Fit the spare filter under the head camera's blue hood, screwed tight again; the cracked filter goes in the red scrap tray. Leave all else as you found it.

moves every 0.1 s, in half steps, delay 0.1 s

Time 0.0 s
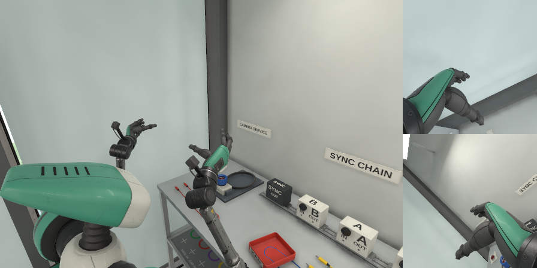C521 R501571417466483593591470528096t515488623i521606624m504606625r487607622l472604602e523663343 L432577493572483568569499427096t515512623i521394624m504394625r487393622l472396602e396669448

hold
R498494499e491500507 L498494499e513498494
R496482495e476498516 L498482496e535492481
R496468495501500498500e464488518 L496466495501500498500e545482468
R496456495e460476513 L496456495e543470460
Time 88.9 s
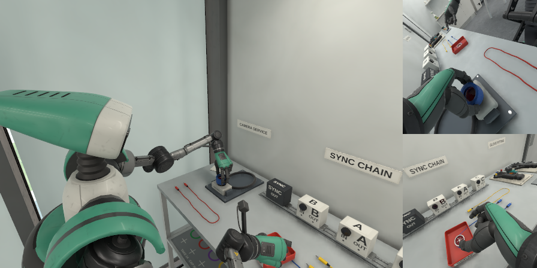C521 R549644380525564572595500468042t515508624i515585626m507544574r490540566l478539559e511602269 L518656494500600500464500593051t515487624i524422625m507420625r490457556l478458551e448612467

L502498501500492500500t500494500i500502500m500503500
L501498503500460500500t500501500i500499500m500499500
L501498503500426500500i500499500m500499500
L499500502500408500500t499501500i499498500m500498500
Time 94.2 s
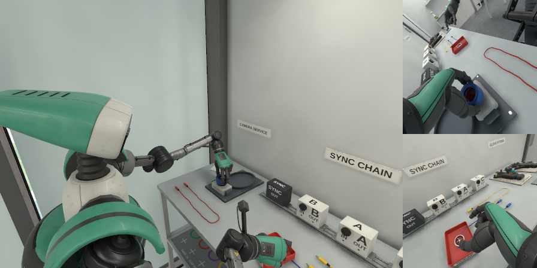C521 R549644379525564572595500468042t515508624i515585626m507544574r490540566l478539559e511602269 L518656493500600500464500593052t516489624i524423625m506421626r490457556l478458551e448612467

L501500503500428500500t500502500i500498500m500498500
L497500501500410500500t500502500i500498500m500498500
L497498501500400500500t500503500i500497500m500496500
L499498502500396500500t500501500i499497500m500497500
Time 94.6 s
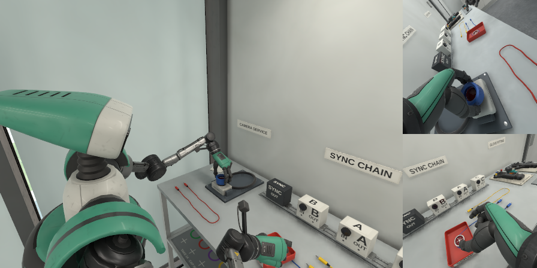C521 R549645380525564572595500468042t515508624i515585626m507544574r490540566l478539559e511602269 L519656494500600500427500568057t516491624i525419626m506419626r490457556l478458551e436625467

L500498500500396500500e445558471
L501498498500396500500
L501498498500394500500i500501500
L503498499500394500500i500499500m500499500r500501502l500501501
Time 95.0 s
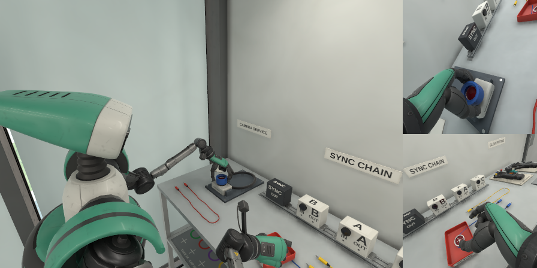C521 R549645380525564572595500468042t515508624i515585626m507544574r490540566l478539559e511602269 L518656494500600500400500497061t516492624i524416626m506416626r490457556l478458551e424638462

L503500499500396500500t500499500r500503503l500501503
L503500499500396500500r500501505l500501503
L502500501502396501500r500501503l501501506
L503500499501396503500t499499500r500500502
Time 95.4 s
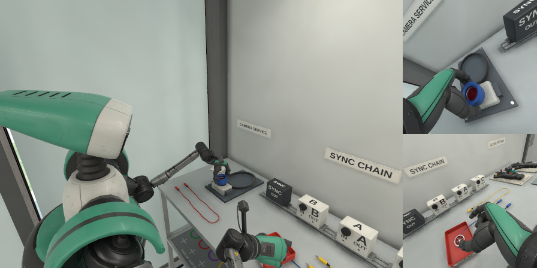C521 R549644380525564572595500468042t515508624i515585626m507544574r490540566l478539559e511602269 L518656494501600499431500428062t516492624i524416626m506415626r490459559l478459554e426643454

L503500499501394503500r500500502l501501504
L504500498501394503500r500500502
L504500498501396503500r500500502
L503498499498396503500t501498500r500500502
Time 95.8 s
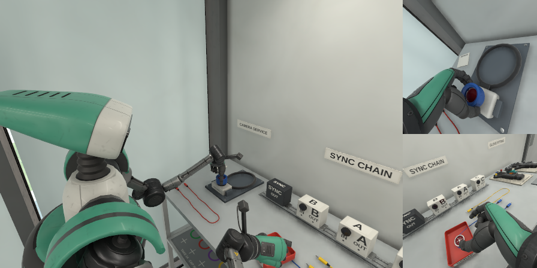C521 R549644379525564572595500468042t515508624i515585626m507544574r490540566l478539559e511602269 L519656495501600500502500400062t514492624i524416626m506415626r490459562l479461559e442641446

L501496503499394502500r500500502e600426462
L501498498501422503500e580436460
L502500492500466504500t502496500r500501501
Lt501498500
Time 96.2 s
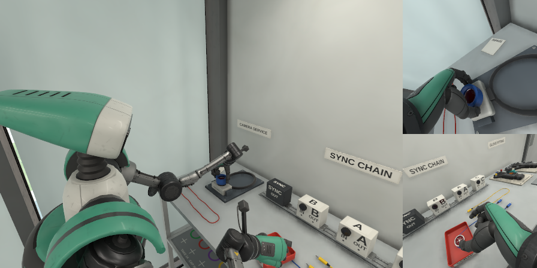C521 R549644380525564572595500468042t515508624i515585626m507544574r490540566l478539559e511602269 L519656495501600500567500426062t514492624i524415626m506415626r490459565l479461559e461628438

L498498499500500500500
Lt500501500
Lt499500500m500501500r500500501
Li500504500m500505500
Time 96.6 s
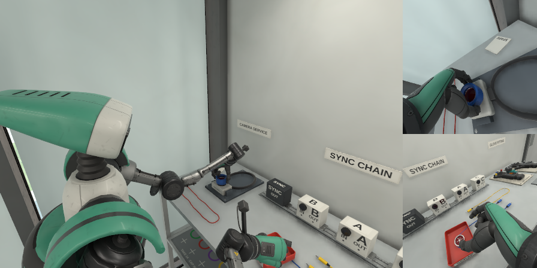C521 R549644380525564572595500468042t515508624i515585626m507544574r490540566l478539559e511602269 L519656494500600500570500428061t515491624i524415626m506415626r491460565l479461559e462627438

L500498500500502500500
L500498500500504500500i500505500m500506499
L500500500500504500500t500498500i500501500m500501499
L500500500500532500500t501483498i499507499m500508498r499499498l500500499
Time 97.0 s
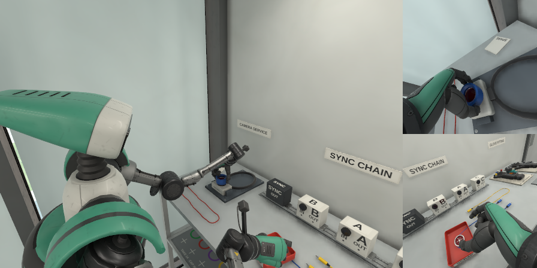C521 R549644380525564572595500468042t515508624i515585626m507544574r490540566l478539559e511602269 L519656494500600500569500427056t515491624i524420626m506420626r491460566l479461559e462627438

L498500499498578499500t502469495i499513498m500514497r500500497l500500497
L497500498500608500500t502462491i499516497m499518495r500500497
L496498500501618498500t501467493i499513498m499516496r500500497l501500497e404566528
L495498501501618498500t500470494i499514498m500517496r500500497e394544560
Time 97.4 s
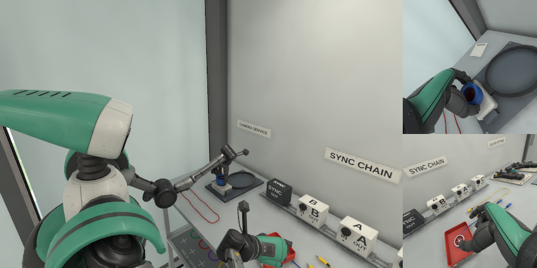C521 R549645379525564572595500468042t515508624i515585626m507544574r490540566l478539559e511602269 L519656494500600500526500404050t516487624i524423625m506421625r490460563l479461557e451638437

L495498501500618500500t499474495i499511498m500513497r500500497l501499498e397524566
L496498500500618500500t497479497i499508499m500510498r500500497l500500498e410506565
L496498500498618499500t496485498i499506500m500508499l500500498
L495498501498618499500t495488499i499504500m500507499r500499497l500500498
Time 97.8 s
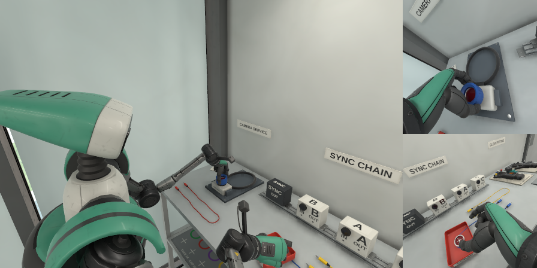C521 R549645379525564572595500468042t515508624i515585626m507544574r490540566l478539559e511602269 L519656494499600500442500418050t518487625i524422625m506421625r490460560l479460554e431644450

L496498502499618497500t495491499i499504500m500506499l500499498
L496500502498618499500t496492499i499504499
L495500504498618499500m500507498r499499499l500499499
L497500505498618499500t497489498i500505499m500509498l500499500e548444536
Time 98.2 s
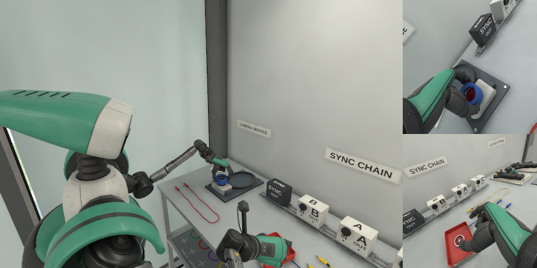C521 R549644379525564572595500468042t515508624i515585626m507544574r490540566l478539559e511602269 L519656493499600500400499492052t515488625i524422626m506420626r491459557l479460552e424638461

L499500506498618499500t498485498i499507499m500510498r499498499
L500498504498612499500t498481497i499509499m500512497l500499500
L500498504498600499500t498480497
L501498503498586499500
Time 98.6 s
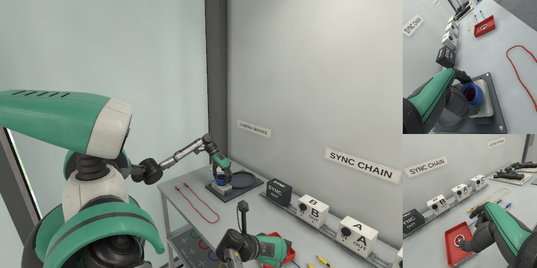C521 R549644379525564572595500468042t515508624i515585626m507544574r490540566l478539559e511602269 L518657493500600501429499570051t516487624i524422625m507421625r490457556l478458551e437625467

L501498503497554501500t497482497m499512498
hold
L502498501500504500500
Lt497483498i499508499m500511498
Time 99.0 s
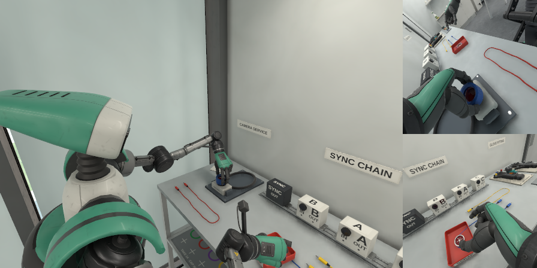C521 R549644380525564572595500468042t515508624i515585626m507544574r490540566l478539559e511602269 L518657493500600499463501593051t516487624i524422625m507421625r490457556l478458551e448612467

L500500500t497484498i499507499
hold
hold
Lt498483498m499510498
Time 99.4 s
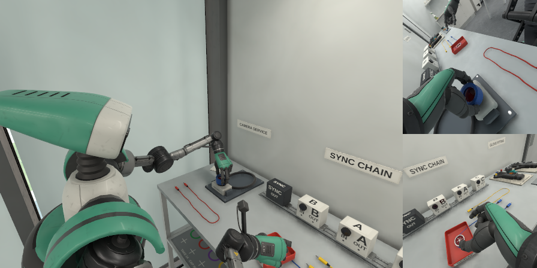C521 R549644380525564572595500468042t515508624i515585626m507544574r490540566l478539559e511602269 L518657493500600500464500593051t515488624i524422625m507421625r490457556l478458551e448612467

L502500501t498486498i499506499m499509498
L503498502500498500500t499494500i500502500m500504500
L505498503500494500500t500501500i500499500m501500500
L505498503500468500500t500501500i500499500m500499500
L503500502500434500500t499501500i500498500m500498500
L499500502499412502500t499501500i500498500m500497500
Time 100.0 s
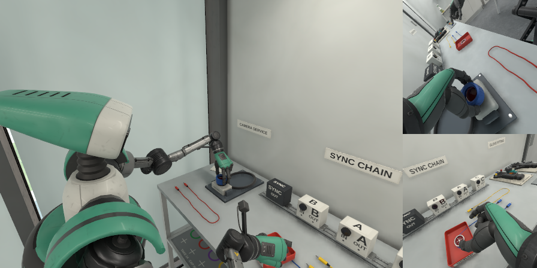C521 R549645379525564572595500468042t515508624i515585626m507544574r490540566l478539559e511602269 L519656494500600500449500586055t515490624i524420625m507420626r490457556l478458551e446615468

L496498502500396500500t500503500i500497500m500496500
L497498501500388500500t501502500
L499498497500386500500
L503496499500384500500e458552465
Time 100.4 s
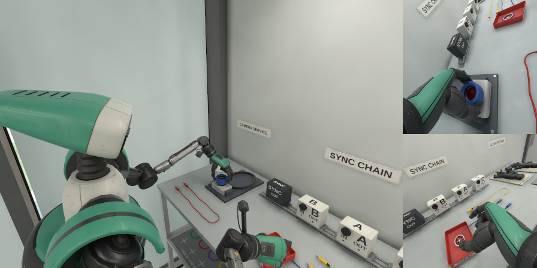C521 R549644380525564572595500468042t515508624i515585626m507544574r490540566l478539559e511602269 L518657494499600500403500525061t515492624i524417625m507416626r490457556l478458551e428632466

L503498499500384500500i500499500m500499500r500501501l500501501
L503498499500384500500t500499500r500501502l501502502
L503498499502384501500i499499500r500502506l500501502
L502498501502384501500i499499500m499500500l501501506
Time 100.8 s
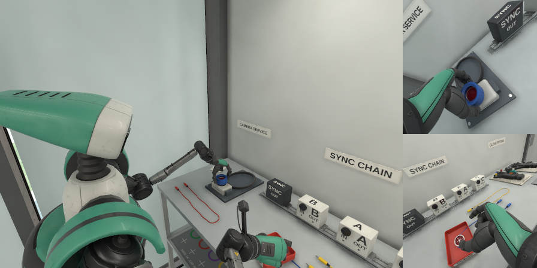C521 R549644380525564572595500468042t515508624i515585626m507544574r490540566l478539559e511602269 L519657494500600499418500443061t515492624i524417625m507415626r490458558l478459553e423641458

L502500501502384501500t500499500l501501505
L503500499501384503500r500500502l500500503
L504500498501384503500r500500502l500500502
L504498498501398503500r500500502
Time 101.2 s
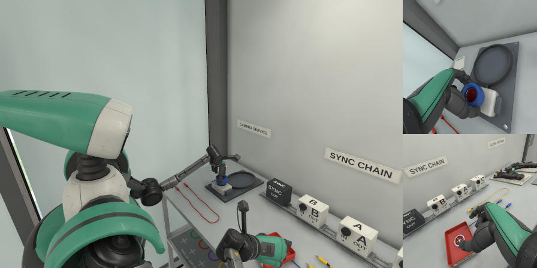C521 R549644379525564572595500468042t515508624i515585626m507544574r490540566l478539559e511602269 L519657495501600500490500400062t515492624i523416625m506415626r490460563l478460558e437642449

L502498497501442503500t501498500r500500502
L501498498501480503500t501498500
Lt500499500
hold
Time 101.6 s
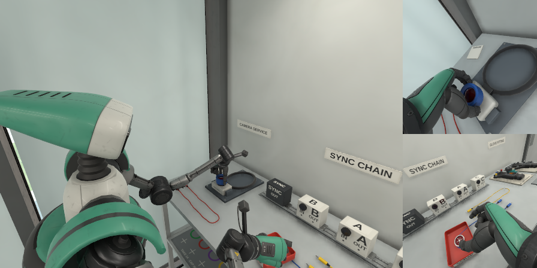C521 R549645380525564572595500468042t515508624i515585626m507544574r490540566l478539559e511602269 L519657494501600501528501404061t515492624i523416625m506415626r490460565l478460559e448637444

Li500504500m500504499r500500501l501501501
L501498498499502502500i500505500m500505499
L500498500500504500500i500505500m500505500
L498500499500504500500i500505500m500504500
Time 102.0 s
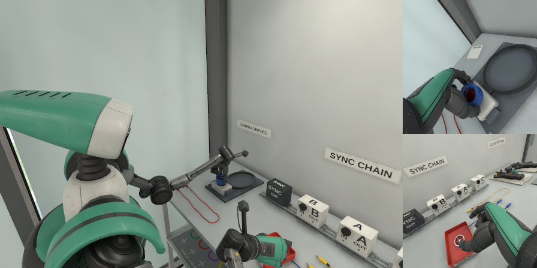C521 R549645380525564572595500468042t515508624i515585626m507544574r490540566l478539559e511602269 L519656494500600501527501404057t515491624i523420625m506419625r490460566l479461560e449637444

L498500499498504499500i500505500m500505500
Lt500498500i500501500m500501500
L500500500500514500500t501483499i499507499m500506499r500500498l500499498
L499500497500546500500t502469495i499513498m500513497r500500497l500500497
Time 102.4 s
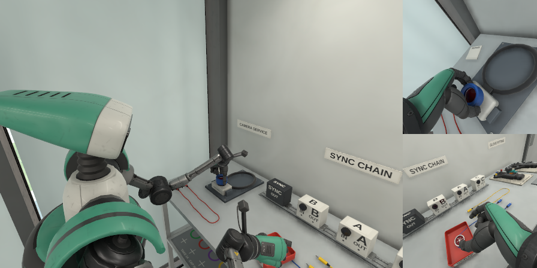C521 R549644380525564572595500468042t515508624i515585626m507544574r490540566l478539559e511602269 L519656494501600500523500403054t515491624i524423625m506422625r490460566l479461560e448637445

L498500499500576500500t502461491i499518496m500517495l501500497
L497498501500590500500t502463491r500500497l501500497
L497498501500592500500t502462490i498520496m499520494r500500497
L499498502500590500500t501462490m499520494l500500498e433506537
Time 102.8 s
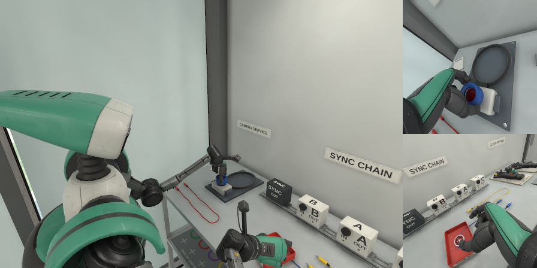C521 R549645379525564572595500468042t515508624i515585626m507544574r490540566l478539559e511602269 L519657494500600500468500405050t516488624i525423625m506422625r490460562l479461556e437642448

L497498501499590497500r500499497l500500498
L496498502499592497500
L496498502498584499500r500499497l500499498
L498498503500558500500
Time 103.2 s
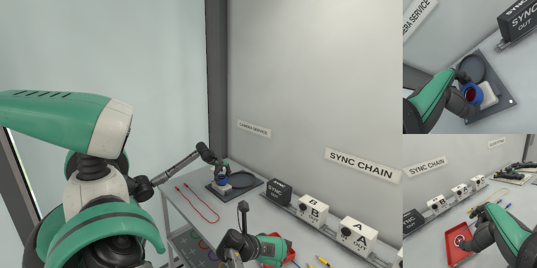C521 R549645379525564572595500468042t515508624i515585626m507544574r490540566l478539559e511602269 L519657494500600500416500446050t517488625i525424625m506422625r490459559l479461554e425642456

L497498505501536498500
L497498505499528497500t500462490r500499498l500499499
L497498505498526499500
L497498505500526500500
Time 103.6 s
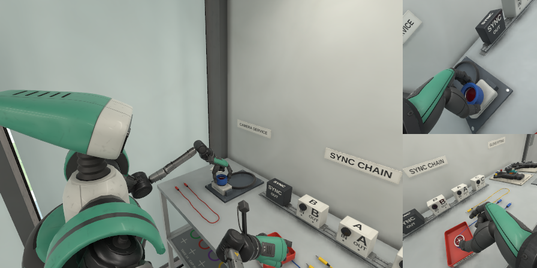C521 R549645379525564572595500468042t515508624i515585626m507544574r490540566l478539559e511602269 L519657493501600500404500472050t517487625i525424625m506422625r490458557l478459552e422640460

L497498505500526500500
L497498505500526500500
L497498505500526500500
L497498505500526500500
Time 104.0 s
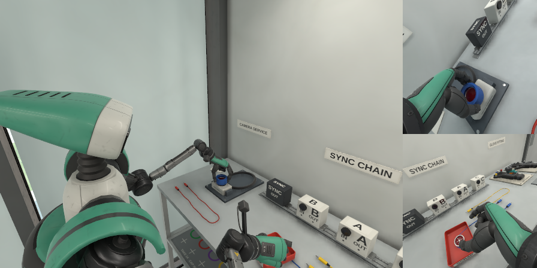C521 R549645379525564572595500468042t515508624i515585626m507544574r490540566l478539559e511602269 L519657493500600500400500492050t517487625i525423625m506422625r490458556l478459552e423638462

L497498505500526500500
L497498505500526500500t499462490i497520495r500499500l500499499
L497498505500526500500
L497498505500526500500
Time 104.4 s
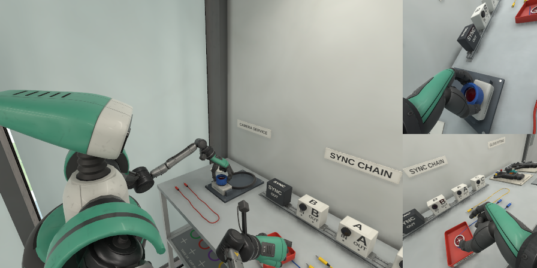C521 R549645379525564572595500468042t515508624i515585626m507544574r490540566l478539559e511602269 L519657493500600500401500512050t517487625i524423625m506422625r490458556l478458551e424636464

L497498505500526500500
L497498505500526500500
L497498505500528500500t498462490m501520494
L497498505500528500500
